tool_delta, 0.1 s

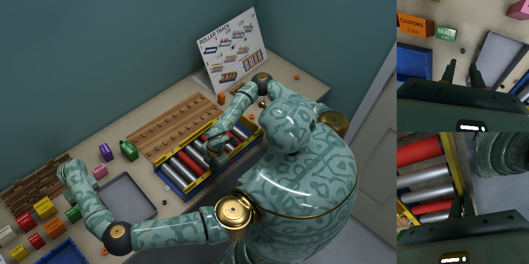R 76 1197 754, -2 100 -1, 68 0 -73, 7. L -388 1158 575, -1 100 0, 73 1 68, 32. Base. Camera 2134, 1 79 62, 100 -1 0

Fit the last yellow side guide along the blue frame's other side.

R500500504500500500493 L500500500 B500500500
